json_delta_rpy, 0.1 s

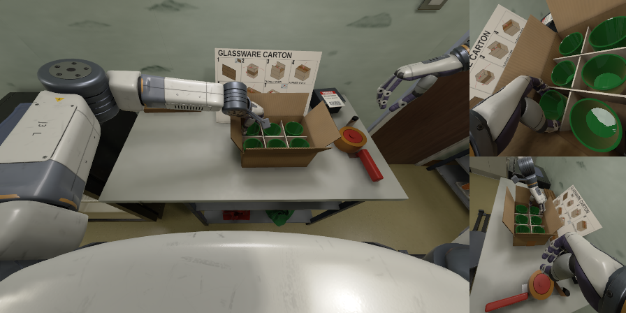R 497 -458 248, -21 12 -97, 51 86 0, 10, tips 15 34 124, 21 59 125, 4 59 125, -12 60 122, -28 62 109. L 555 -64 91, 8 9 -99, -74 68 0, 63, tips 15 -7 125, 24 -85 125, 7 -84 125, -10 -43 56, -22 -42 51. Base. Head 0 57. Camera 118 0 556, 54 0 -84, 0 -100 0

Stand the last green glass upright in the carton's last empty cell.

{"right": {"grip": 0.11}, "left": {"grip": 0.49}}
